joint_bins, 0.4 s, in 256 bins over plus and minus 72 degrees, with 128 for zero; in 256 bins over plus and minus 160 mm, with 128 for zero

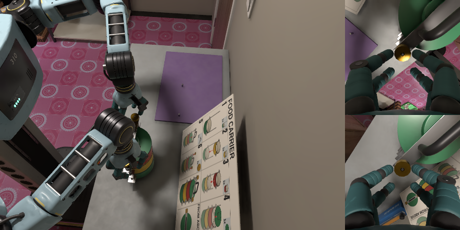R joints 88 46 -80 105 -90 99 -166, 465 -171 198, 0 0 -100, 70 71 0, 30, tips 18 -23 131, 19 23 131, -19 23 131, -19 -22 131. L joints 103 20 -96 97 -79 87 -60, 438 17 198, 0 0 -100, -71 -71 0, 30, tips 19 23 131, 19 -23 131, -19 -23 131, -19 22 131. Torso joints 689. Base. Camera 617 -453 916, -5 55 -83, 100 9 0

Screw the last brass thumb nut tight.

128 129 128 128 129 128 130 18 128 133 127 128 120 127 128 121 126 128 135 126 128 128 128 128 127 128 126 17 128 122 127 128 137 126 128 136 126 128 120 126 128 128 128 128
